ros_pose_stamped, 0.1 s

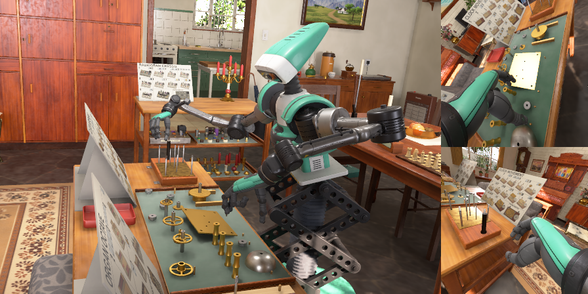R 589 -294 92, -6 53 -85, 72 61 33, 36, tips 15 21 124, 24 72 125, 6 72 125, -10 40 66, -22 40 60. L 355 516 101, 1 -1 -100, -82 58 -1, 86, tips 15 4 124, 24 -97 125, 6 -97 125, -10 -40 66, -21 -39 59. Base. Camera 594 1579 595, -14 -95 -27, -99 12 8
right_pose: {position: {x: 0.5894, y: -0.2938, z: 0.0920}, orientation: {x: -0.368, y: -0.888, z: -0.242, w: 0.133}}
right_gripper: {position: 0.0359}
right_thumb: {thumb_x: 0.0151, thumb_y: 0.0211, thumb_z: 0.1242}
right_index: {index_x: 0.0236, index_y: 0.0720, index_z: 0.1254}
right_middle: {middle_x: 0.0061, middle_y: 0.0721, middle_z: 0.1251}
right_ring: {ring_x: -0.0100, ring_y: 0.0401, ring_z: 0.0665}
right_little: {little_x: -0.0217, little_y: 0.0395, little_z: 0.0597}
left_pose: {position: {x: 0.3555, y: 0.5157, z: 0.1012}, orientation: {x: -0.459, y: 0.888, z: -0.005, w: 0.003}}
left_gripper: {position: 0.0864}
left_thumb: {thumb_x: 0.0148, thumb_y: 0.0040, thumb_z: 0.1241}
left_index: {index_x: 0.0242, index_y: -0.0974, index_z: 0.1250}
left_middle: {middle_x: 0.0062, middle_y: -0.0974, middle_z: 0.1254}
left_ring: {ring_x: -0.0099, ring_y: -0.0402, ring_z: 0.0658}
left_little: {little_x: -0.0212, little_y: -0.0387, little_z: 0.0594}
base: {forward: 0.0000, left: 0.0000, turn_left: 0.000}

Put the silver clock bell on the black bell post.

right_pose: {position: {x: 0.5896, y: -0.2938, z: 0.0918}, orientation: {x: -0.368, y: -0.888, z: -0.242, w: 0.133}}
right_gripper: {position: 0.0363}
right_thumb: {thumb_x: 0.0152, thumb_y: 0.0209, thumb_z: 0.1240}
right_index: {index_x: 0.0233, index_y: 0.0724, index_z: 0.1251}
right_middle: {middle_x: 0.0061, middle_y: 0.0728, middle_z: 0.1249}
right_ring: {ring_x: -0.0100, ring_y: 0.0401, ring_z: 0.0666}
right_little: {little_x: -0.0215, little_y: 0.0395, little_z: 0.0597}
left_pose: {position: {x: 0.3398, y: 0.5688, z: 0.0888}, orientation: {x: -0.460, y: 0.888, z: 0.001, w: 0.004}}
left_gripper: {position: 0.0866}
left_thumb: {thumb_x: 0.0148, thumb_y: 0.0041, thumb_z: 0.1240}
left_index: {index_x: 0.0242, index_y: -0.0976, index_z: 0.1249}
left_middle: {middle_x: 0.0062, middle_y: -0.0977, middle_z: 0.1246}
left_ring: {ring_x: -0.0100, ring_y: -0.0401, ring_z: 0.0654}
left_little: {little_x: -0.0209, little_y: -0.0386, little_z: 0.0593}
